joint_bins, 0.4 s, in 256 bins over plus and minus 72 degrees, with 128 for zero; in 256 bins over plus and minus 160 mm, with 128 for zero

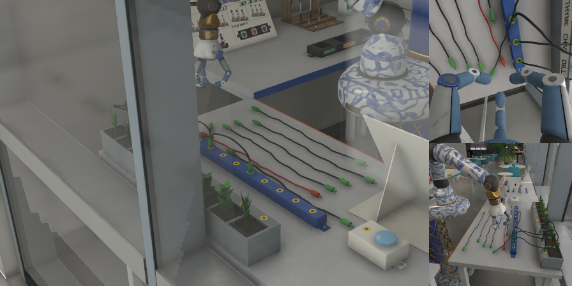R joints 61 49 44 83 -26 56 29, 539 -275 167, 15 11 -98, 71 -71 2, 35, tips 0 -26 133, 22 12 133, -22 13 132. Torso joints 577. Base. Camera 1644 1354 1013, -50 -73 -47, -81 59 -5

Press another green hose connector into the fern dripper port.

128 144 119 130 120 113 119 64 128 128 128 128 128 128 128 128 128 128 128 128 128
